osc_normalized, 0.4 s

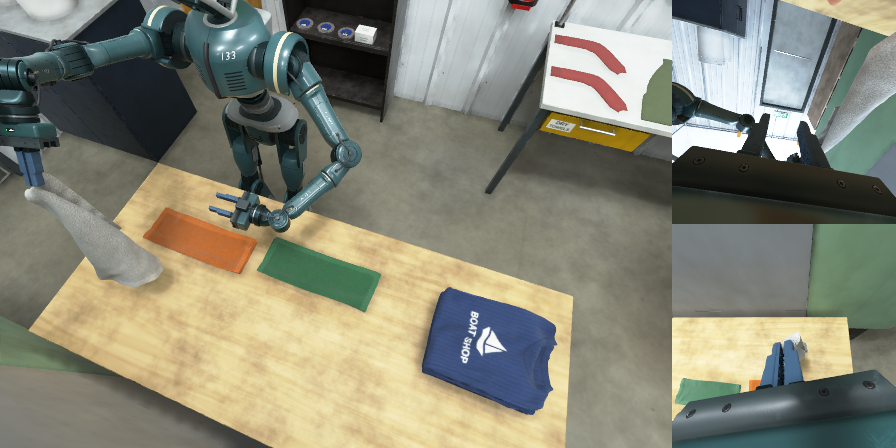R 678 -89 1362, 66 16 -74, 24 -97 1, 4. L 466 122 1060, 7 -99 9, 100 7 0, 39. Base. Camera 835 686 1936, -43 -19 -88, -35 93 -3

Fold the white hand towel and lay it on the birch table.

[-0.302, -0.003, 0.294, -0.010, 0.180, 0.156, 0.97, 0.000, 0.000, 0.000, 0.000, 0.000, 0.000, 0.29, 0.000, 0.000, 0.000]
